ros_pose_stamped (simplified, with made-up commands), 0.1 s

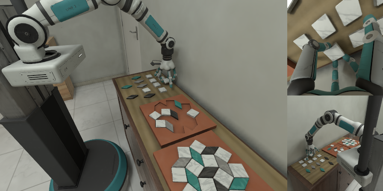R 659 258 847, 1 0 -100, 92 40 1, 47, tips 0 -32 147, 100 -32 139, 18 26 147, -18 26 146, -100 -33 138. Base. Camera 486 -600 1315, 0 82 -57, 100 -4 -6
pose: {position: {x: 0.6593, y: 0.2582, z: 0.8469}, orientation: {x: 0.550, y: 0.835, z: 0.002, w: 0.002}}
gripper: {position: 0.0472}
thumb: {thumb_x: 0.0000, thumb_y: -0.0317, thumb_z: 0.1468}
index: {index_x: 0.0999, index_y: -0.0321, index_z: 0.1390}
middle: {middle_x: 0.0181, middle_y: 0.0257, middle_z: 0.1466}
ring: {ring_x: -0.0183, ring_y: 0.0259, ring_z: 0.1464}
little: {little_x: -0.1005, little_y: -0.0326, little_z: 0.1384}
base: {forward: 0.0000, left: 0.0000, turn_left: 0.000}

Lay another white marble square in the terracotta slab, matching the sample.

pose: {position: {x: 0.6485, y: 0.2228, z: 0.8613}, orientation: {x: 0.529, y: 0.848, z: 0.007, w: 0.004}}
gripper: {position: 0.0323}
thumb: {thumb_x: 0.0000, thumb_y: -0.0249, thumb_z: 0.1445}
index: {index_x: 0.0956, index_y: -0.0310, index_z: 0.1414}
middle: {middle_x: 0.0157, middle_y: 0.0203, middle_z: 0.1446}
ring: {ring_x: -0.0167, ring_y: 0.0226, ring_z: 0.1450}
little: {little_x: -0.0959, little_y: -0.0314, little_z: 0.1414}
base: {forward: -0.0001, left: -0.0001, turn_left: 0.000}
